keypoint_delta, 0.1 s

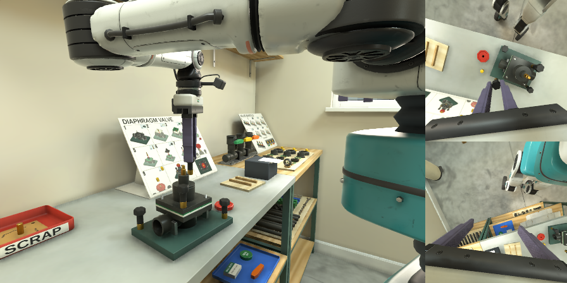R 437 -37 716, 0 100 0, -86 0 -51, 128. L -62 127 629, 0 100 1, -17 1 -98, 24. Base. Camera 1113, 0 13 99, 100 0 0

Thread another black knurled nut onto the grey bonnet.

R500500500 L492496474517500508484501490 B500500500
